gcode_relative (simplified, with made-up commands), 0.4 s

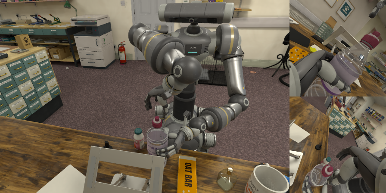R 651 -156 296, 0 0 -100, -60 -80 0, 62, tips 12 2 104, 20 77 105, 5 77 105, -8 33 55, -18 33 50. L 651 -150 132, 10 -99 -13, -100 -10 0, 73, tips 13 8 104, 17 -79 106, 4 -78 106, -10 -78 103, -23 -75 91. Camera 1120 -116 650, -84 -15 -53, -15 99 -4

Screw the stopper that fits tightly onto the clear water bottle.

T1 G91 G1 X-10.9 Y-4.5 Z15.6 A-0.1 B-0.1 C5.5 S79.6
T1 M100 (thumb) 0.4 -9.0 -0.2
T1 M100 (index) 0.0 9.2 0.1
T1 M100 (middle) 0.0 8.0 0.0
T2 G91 G1 X0.0 Y0.0 Z0.0 A0.0 B0.0 C0.0 S75.2
T2 M100 (thumb) 1.6 11.2 -2.1
T2 M100 (index) 0.3 -3.6 -1.1
T2 M100 (middle) -0.1 -7.1 0.3
T2 M100 (ring) 0.0 -3.4 -0.1
